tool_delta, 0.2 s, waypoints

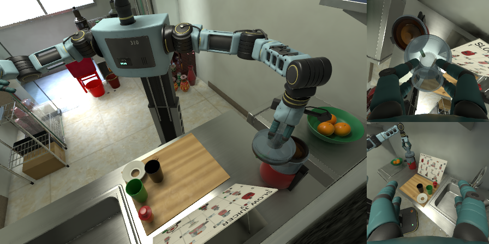R -598 269 385, 85 45 -28, -36 10 -93, 112, tips 19 -66 131, 19 66 131, -19 66 131, -19 -66 131. L 256 478 358, -1 100 0, -57 0 -82, 30, tips 19 22 130, 19 -24 130, -19 -25 131, -19 25 131. Base. Camera 825, -9 73 67, 99 12 0

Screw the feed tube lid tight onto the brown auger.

R500500500m500500500 L545457504500501492485t499484494i500527489m500528489r500471488 B500500500
